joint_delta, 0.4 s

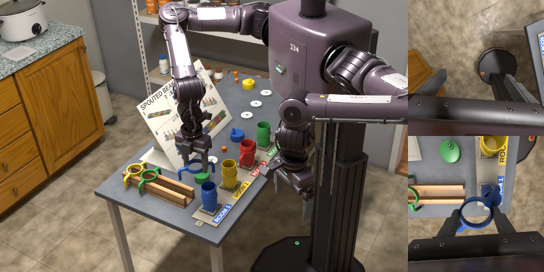R joints 100 26 -117 105 -65 3 -45, 433 -90 189, 0 0 -100, -54 84 0, 61. L joints 143 75 -141 133 -83 10 142, 342 312 299, 0 0 -100, 0 -100 0, 110. Torso joints 891. Base. Camera 915 1060 1183, -34 -74 -58, -88 46 -8

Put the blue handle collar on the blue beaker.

R489417452487562487202494 L494499497499507493500500 T504 B500500500
